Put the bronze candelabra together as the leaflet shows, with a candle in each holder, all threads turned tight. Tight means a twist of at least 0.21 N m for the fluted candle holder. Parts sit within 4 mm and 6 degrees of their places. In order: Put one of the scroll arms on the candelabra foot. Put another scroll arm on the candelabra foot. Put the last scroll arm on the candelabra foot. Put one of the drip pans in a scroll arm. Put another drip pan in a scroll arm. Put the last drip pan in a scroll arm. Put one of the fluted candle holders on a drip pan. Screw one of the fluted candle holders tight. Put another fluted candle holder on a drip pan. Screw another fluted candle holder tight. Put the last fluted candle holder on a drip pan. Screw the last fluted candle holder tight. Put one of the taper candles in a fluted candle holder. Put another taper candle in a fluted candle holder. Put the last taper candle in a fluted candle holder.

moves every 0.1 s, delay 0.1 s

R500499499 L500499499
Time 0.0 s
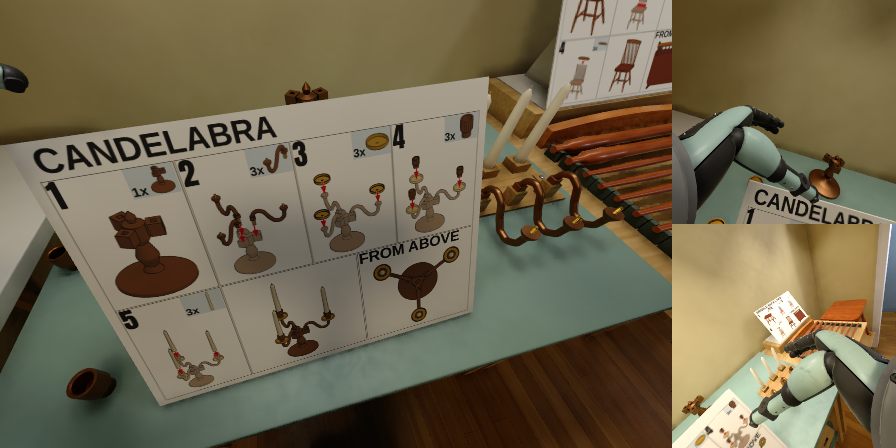C551 R566490260448546572583507555081t513490603i518589604m503590605e627513214 L446512295559544567570514430081t513510603i518411604m503411605e370522228 E501528

R500497498 L500497498
R500493497e500495498 L500492497e500494497
R500489496501500500500e501490496 L499487497501500500500e500487494
R500485496e502485494 L499484496e500480490
R500481496e502482494 L500482496e500473487
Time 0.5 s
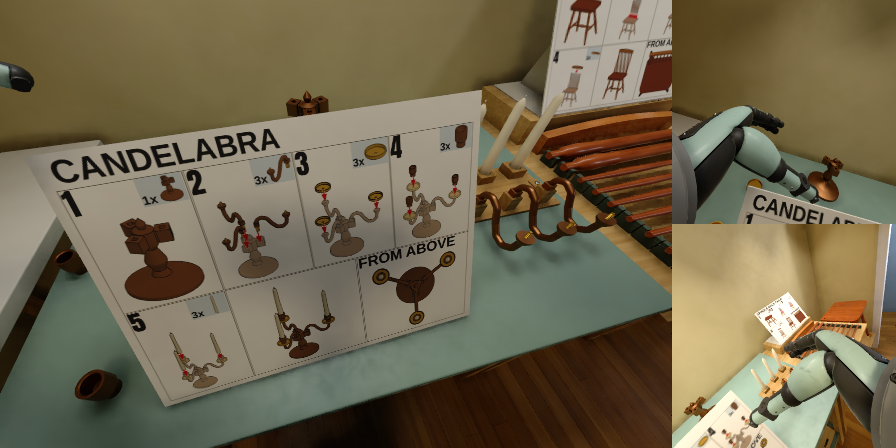C550 R566491262448545573583507555081t513490603i518589604m503590605e627514215 L446513297559543568570514430081t513510603i518411604m503411605e371522228 E501528

R500478497e502479492 L500478497e502468485
R501475498e501477490 L499474499e503464483
R501475498501500500500e501476490 L499474499501500500500e503463482
R500475499e501476490 L500475498e504461481
R500477499e501476491 L500478498e505460481
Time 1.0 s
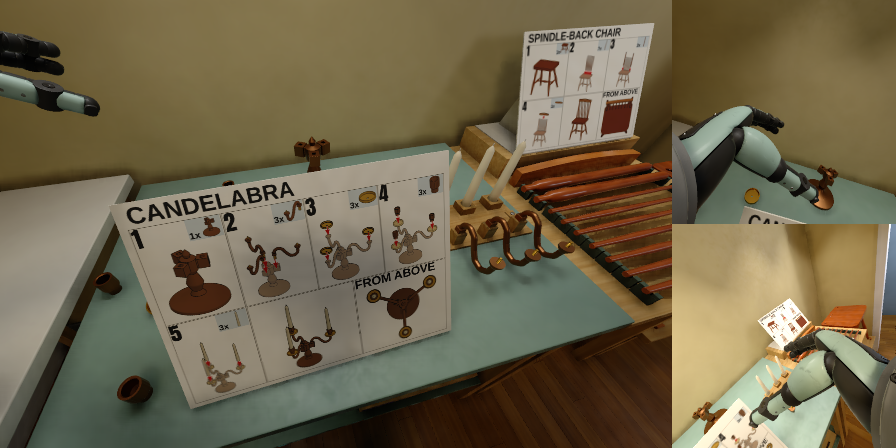C545 R566494271448545573583506555081t513490603i518589604m503590605e628517219 L446517307559543568570515430081t513510603i518411604m503411605e372519229 E501528

R500480499e501478492 L499479499e506460481
R500479499e501477492 L499479499e507459481
R500479499e501477491 L499479499e508458482
R500478499e500476491 L499478499e509458483
R500478499e500476490 L499477498e510459485
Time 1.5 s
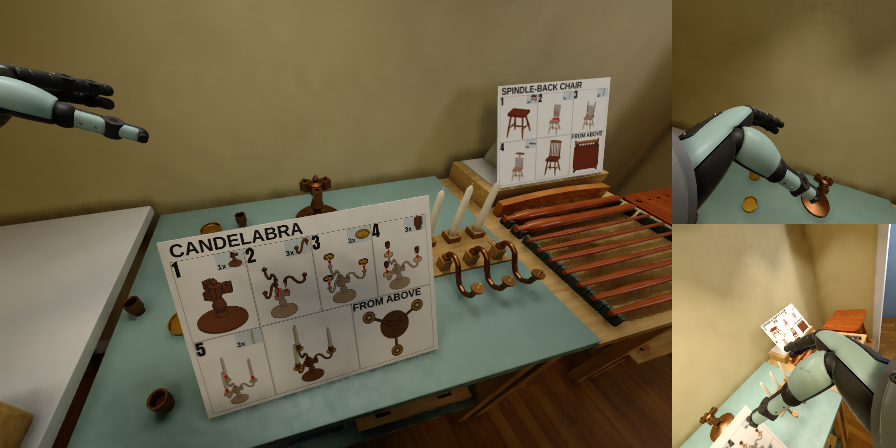C541 R566500281448545573583506555081t513490603i518589604m503590605e628521223 L446522316559543568570515430081t513510603i518411604m503411605e376513228 E501528

R500479499e500477491 L499479498e510461487
R500479499e500477490 L500479499e509463489
R500479500e500477490 L500479500e509465491
R500478500e499476489 L499478500e508467492
R500479499e499477490 L499479499e507469493
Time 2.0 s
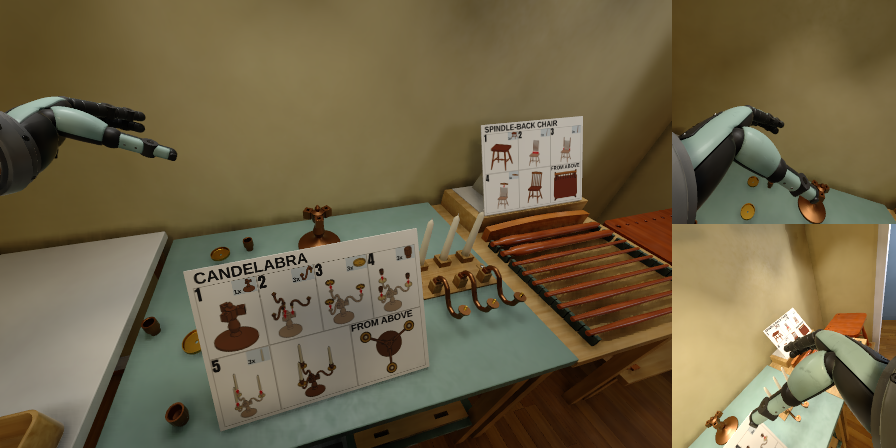C537 R566503289448545573583506555081t513490603i518589604m503590605e628522225 L446525325559543568570515430081t513510603i518411604m503411605e381508230 E501528

R500480499500500500500e500478491 L500481498e507470494
R500480499e499477490 L500480499e507470495
R500479499e498475489 L500478500499500500500e507471495
R500480499e499476490 L500480499e506472496
R500479499e498475489 L499479499e506472496
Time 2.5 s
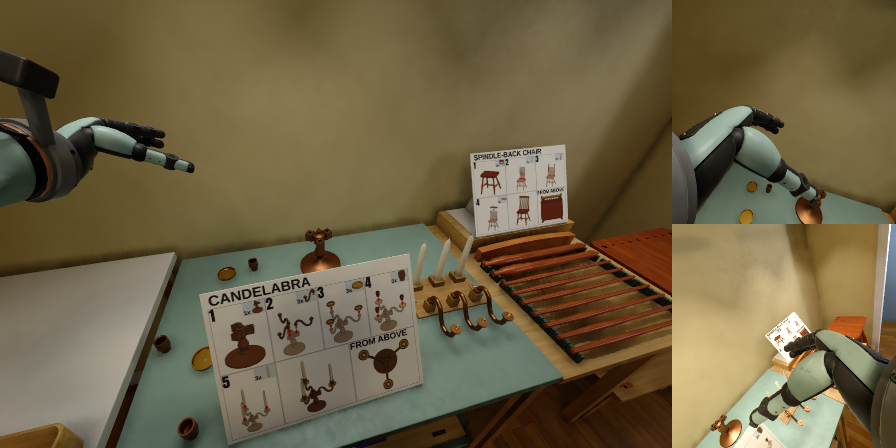C534 R566506296448545573583506555081t513490603i518589604m503590605e628522226 L447528332560543568570514430081t513510603i518411604m503411605e385505234 E501528

R500478499500500500500e498474489 L499479499e506473497
R500478500e497474490 L500479499e505474497
R499479500e498475491 L500480499e505475498
R499479499e498475490 L499479500e504475498
R500478499e497474489 L499478500e504475498
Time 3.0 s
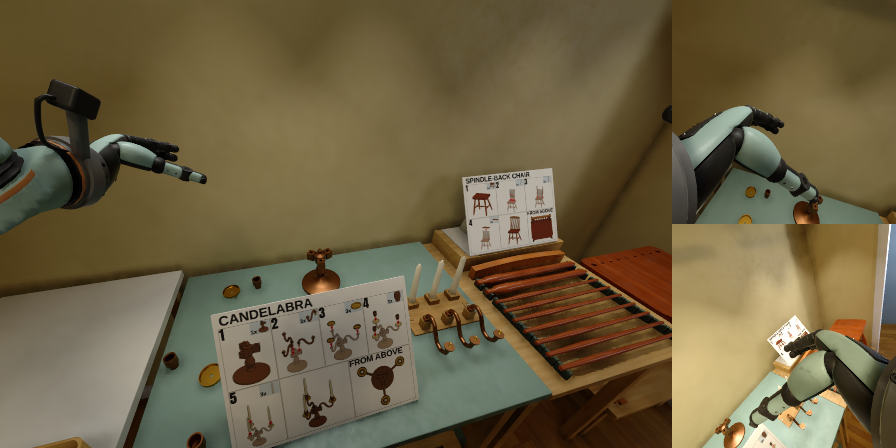C532 R566508303448545573583507555081t513490603i518589604m503590605e626521226 L447530338560543568570514430081t513510603i518411604m503411605e388504238 E501528

R500479500499500500500e497474490 L500479499e504475498
R500481500e498476492 L500481499e504476499
R500483500e499479494 L500483500e503478501
R500487500e501482496 L500487500e501481502
R500491500e500488497 L499492500499500500500e501487501
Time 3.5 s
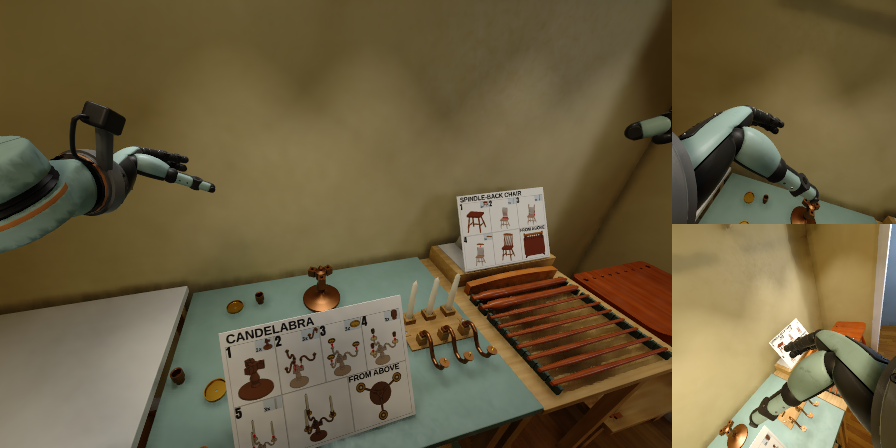C530 R567511307448546572583507555081t513490603i518589604m503590605e626521226 L447533342559543568570514430081t513510603i518411604m503411605e390503242 E501528

Re499494497 L499495500e501495500
L500498500
hold
hold
hold
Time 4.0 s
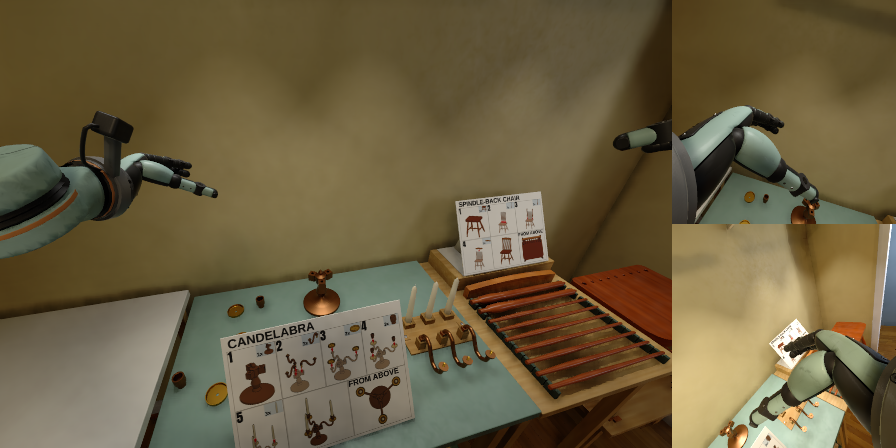C530 R567511308448546572583507555081t513490603i518589604m503590605e626520226 L447534342560544567570513430081t513510603i518411604m503411605e390503242 E501528

Rt501500500i500501500
Rt520513502i501508497m500504499
Rt544538495i502516491m500514497
Rt549563479i504529480m500530489
Rt527576463i504527479m500529487
Rt494566463i503517485m500521487
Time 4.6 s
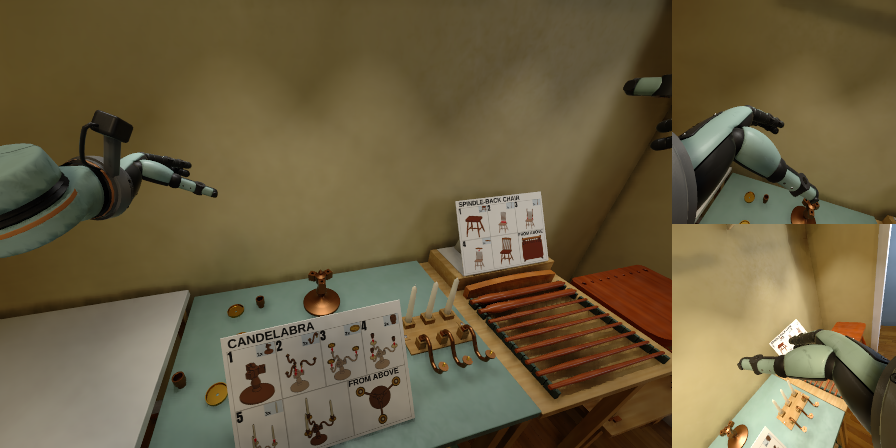C530 R567511308448546572583507555057t567545587i521614589m503616597e626520226 L447534342560544567570513430081t513510603i518411604m503411605e390503242 E501528

hold
Rt488516491i501500500m500507493
Rt495504498i499490507m500499500
Rt501499501i498471512m501481510
Rt502497502i497457506m501458512
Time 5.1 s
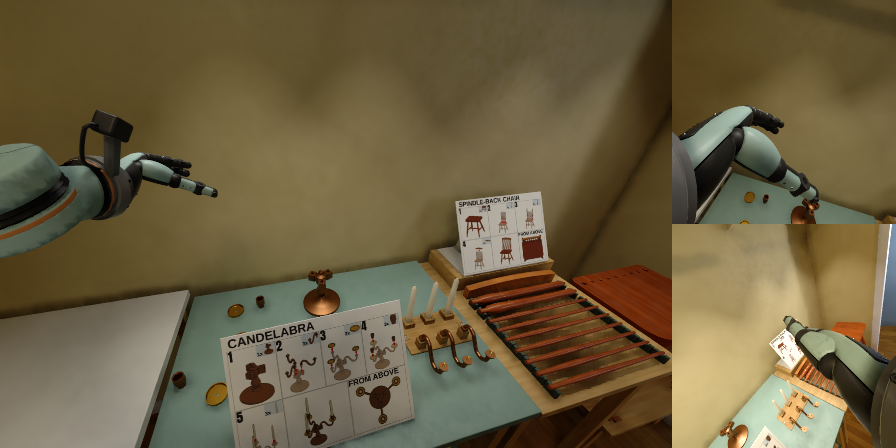C530 R567511308448546572583507555018t551584565i521607592m503621592e626520226 L447534342560544567570514430081t513510603i518411604m503411605e390503242 E501528

Ri498461496m501454504
Rt502497501m500465495
Rt502499500
Rt501499500m500493496
hold
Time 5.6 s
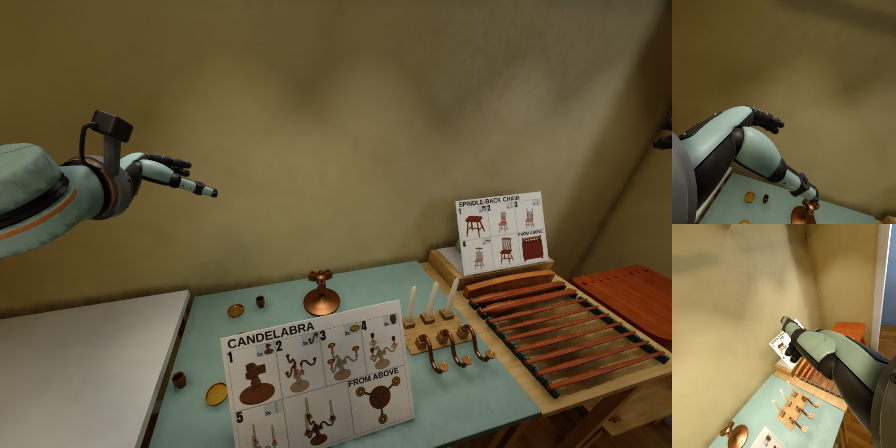C530 R567511308448546572583507555000t554581566i519568588m504572594e626520226 L447534342560544567570514430081t513510603i518411604m503411605e390503242 E501528

Ri500499500 B501499502
B503496512
B507492528
B511487544
B515483555
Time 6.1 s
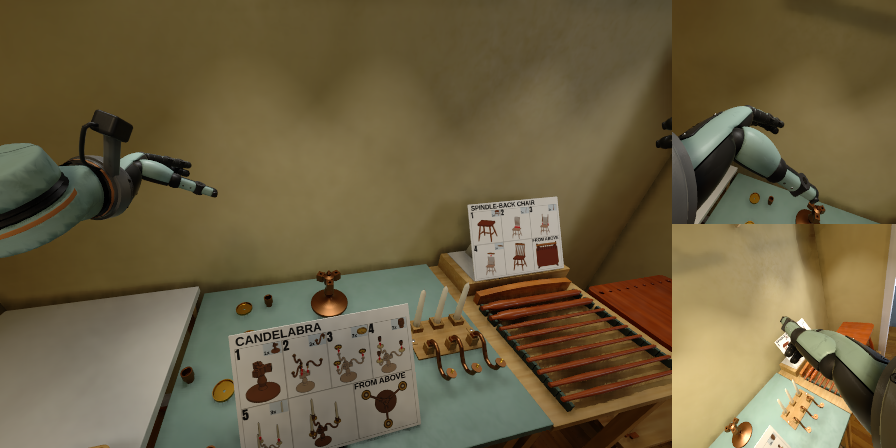C530 R567511308448546572583507555000t554580566i519567588m504571593e627520227 L447533343560543567570513430081t513510603i518411604m503411605e391503243 E501528

B517481562
R503500504 B517481565
R500499502 B516482561
B514485552
B510489539
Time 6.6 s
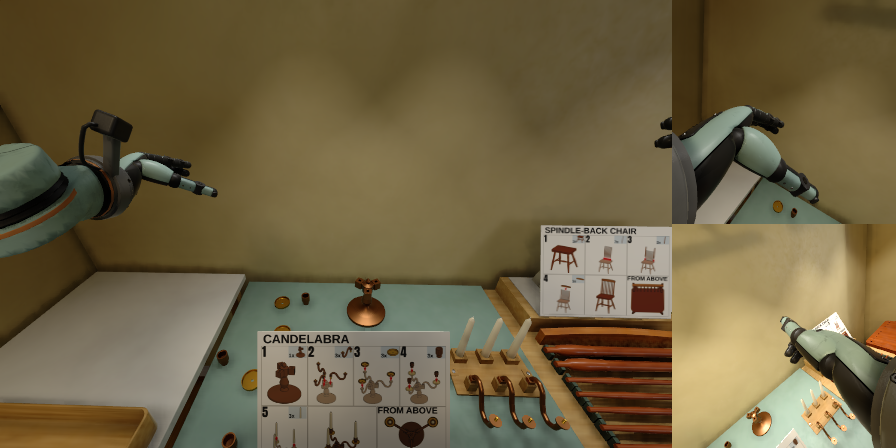C530 R566511308448546572583507555000t554580566i519567588m504571593e624520225 L447533342559544567570514430081t513510603i518411604m503411605e389503242 E501528

B506493522
hold
hold
hold
hold
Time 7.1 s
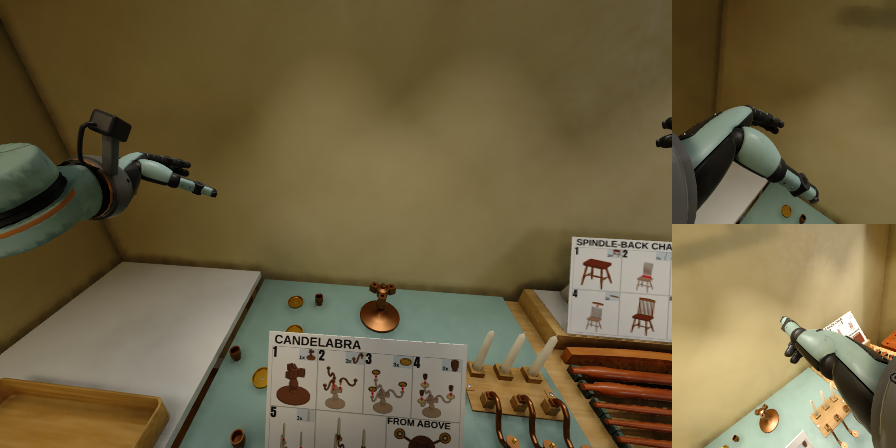C530 R566511308448546572583507555000t554580566i519567588m504571593e626520226 L447533342560544567570514430081t513510603i518411604m503411605e390503242 E501528

hold
hold
hold
hold
hold
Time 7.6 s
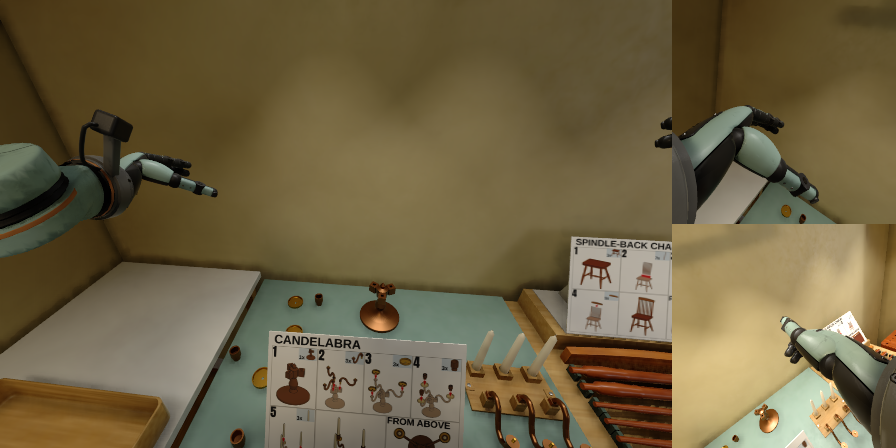C530 R566511308448546572583507555000t554580566i519567588m504571593e625520225 L447534342559544567570513430081t513510603i518411604m503411605e390503242 E501528

E499500
E485505
E458513
E424523
E393532
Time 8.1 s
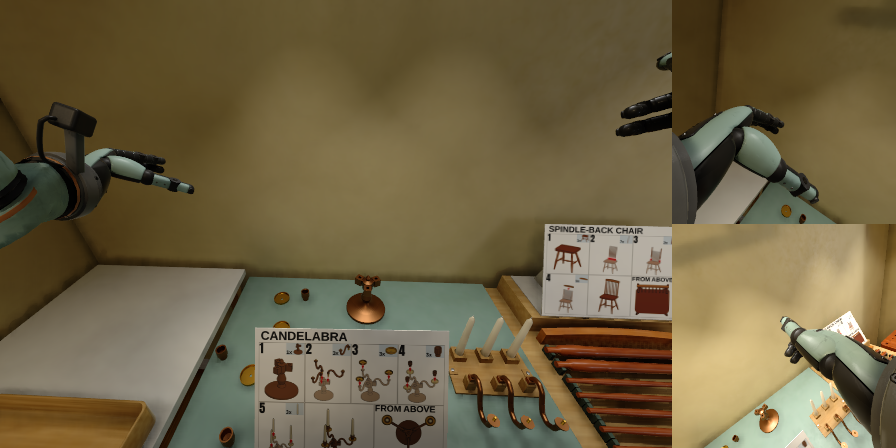C533 R554510317438546564574507567000t554580566i519567588m504571593e624519245 L430532333549544575579514441081t513510603i518411604m503411605e389502226 E493531

E373539
E366541
E373539
E394532
E428522
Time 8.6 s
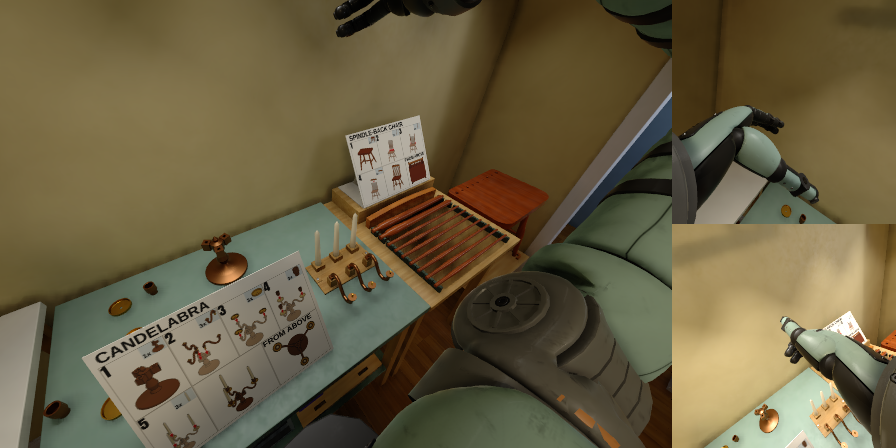C544 R485506332412546510515507599000t554580566i519567588m504571593e585515320 L378528267490544589599514504081t513510603i518411604m503411605e414498158 E454543

hold
hold
hold
hold
hold
hold
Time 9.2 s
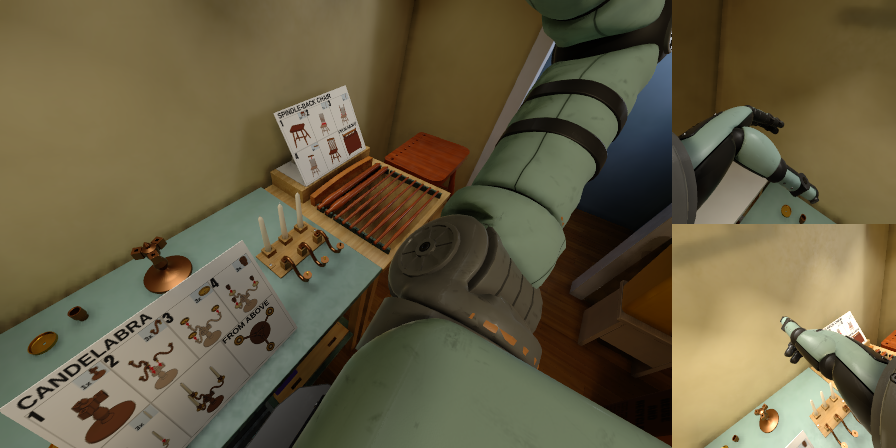C546 R471505330411546499502507600000t554580566i519567588m504571593e572514331 L374527252479544587598514517081t513510603i518411604m503411605e424497148 E446545

hold
R500499499
R498500498498498501500
R494500497495495503500
R489501495492493504500
R486503493488490506500
R483502489484487509500
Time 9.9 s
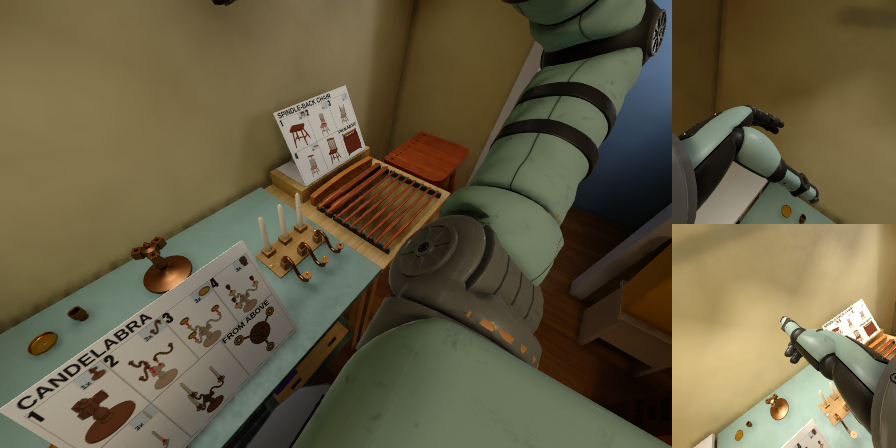C546 R467506327409539484490519598000t554580566i519567588m504571593e570517335 L374527252479544587598514517081t513510603i518411604m503411605e424497148 E446545

R480501487480485511500
R479497485475483513500
R480493484470481516500
R482487486464480518500e483535525
R485481491458480520500e481538523
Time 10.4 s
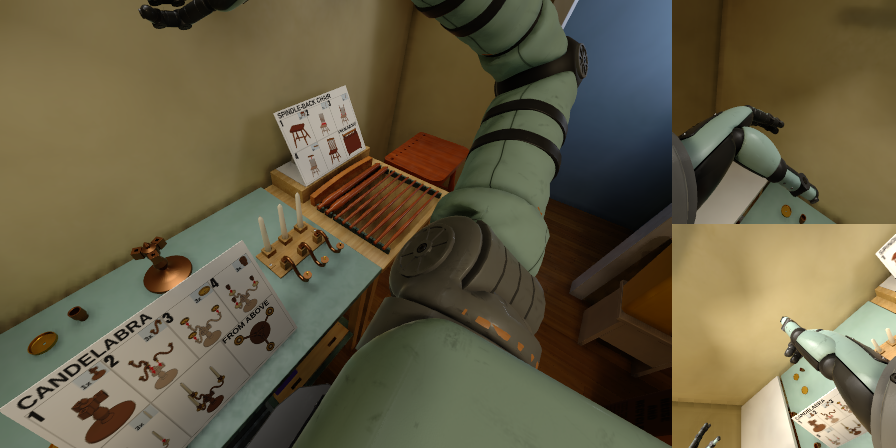C546 R456502318417495445452556567000t554580567i519567588m504571593e564529345 L374527252479544587598514517081t513510603i518411604m503411605e424497148 E446545

R489476499453481522500e479541520
R494472512448482524500e480546517
R499472528442484525500e479552514
R503478547437486525500e479554509
R505490566433488525500
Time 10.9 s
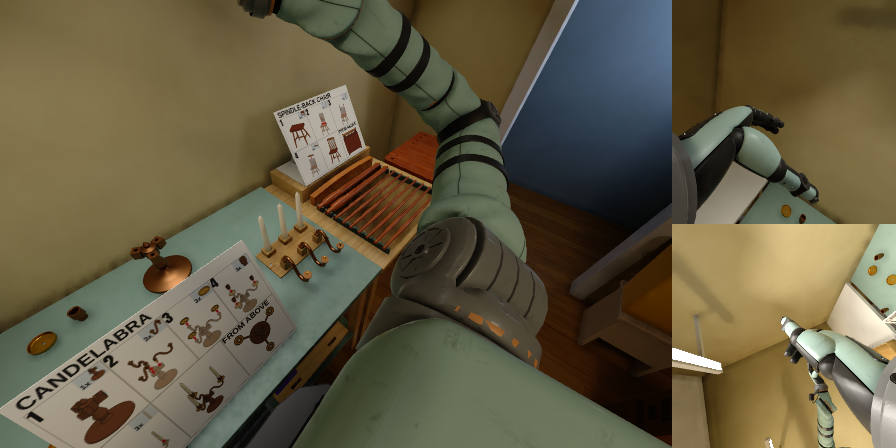C546 R454486331454415475416551482000t554580567i519567588m504571593e553554353 L374527251479544587598513517081t513510603i518411604m503411605e425497148 E446545

R506508582431491525500e479557498
R505535594428494525500e477562492
R503564597427498523500e479559486
R502591589427502521500e480556481
R502614575427506519500e480553477
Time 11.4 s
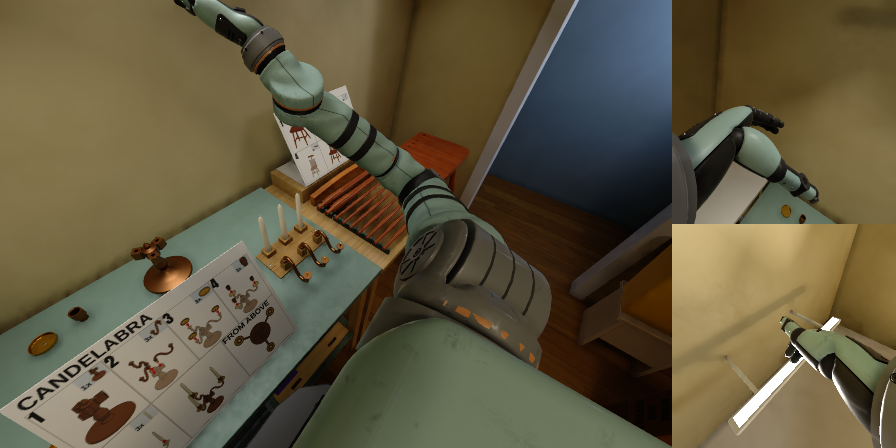C546 R457513384490447584415460465000t554580567i519567588m504571593e542585348 L374527252479544587598514517081t513510603i518411604m503411605e424497148 E446545

R504629558428510519500e479548473
R510635541431515520500e479542472
R518632527436522522500e479534473
R526619516444529524500e479526477
R531598508454534524500e480518482
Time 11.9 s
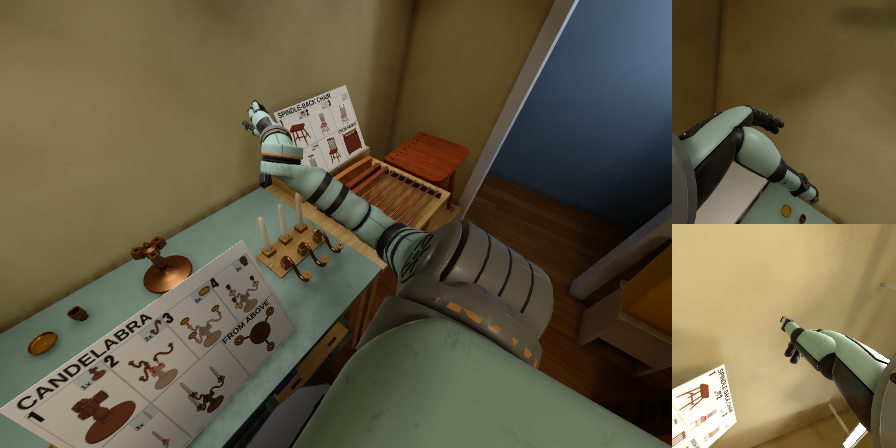C546 R466588406516563576446441560000t554580567i519567588m504571593e533606334 L375527251479544587598513517081t513510603i518411604m503411605e425497148 E446545

R532579503464536521500e482512487
R532563499473537518500e483508491
R531551497481536515500e485505493
R528542495486534511500e487503495
R525534493489531508500e488502496
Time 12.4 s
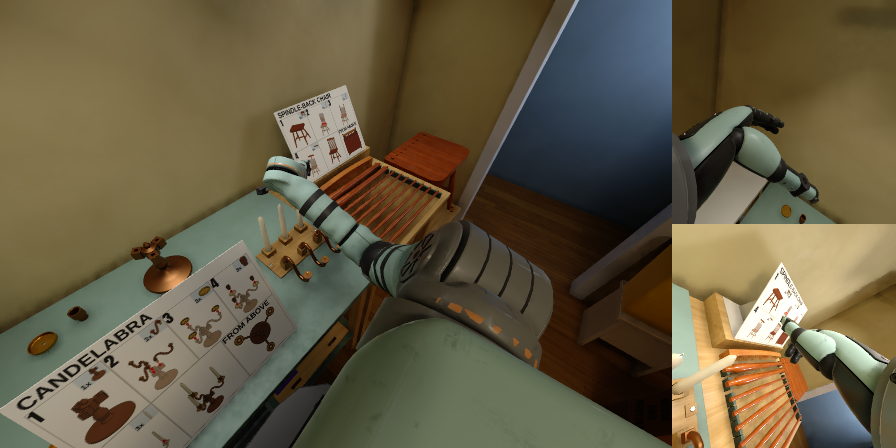C546 R483624405521595523517473595000t554580567i519567588m504571593e526611328 L375527251479544587598514517081t513510603i518411604m503411605e425497148 E446545

R522528492492527505500e489502497
R518523491495523503500e491501497
R515518492496519502500e493500498
R512513493497515501500e494500499
R508508495499510500500e495501499
